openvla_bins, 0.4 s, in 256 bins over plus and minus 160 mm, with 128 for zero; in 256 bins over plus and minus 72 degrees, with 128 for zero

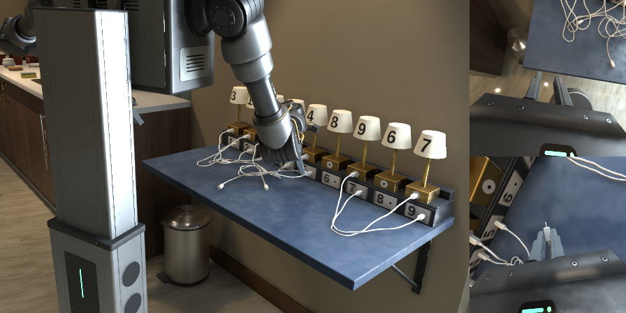R 230 44 1453, 31 91 29, -5 33 -94, 12. L -364 -135 1577, 42 67 61, 61 28 -74, 25. Base. Camera 604, 3 -94 -33

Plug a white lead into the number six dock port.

152 125 130 130 102 113 0 128 128 128 128 128 128 58 128 128 128
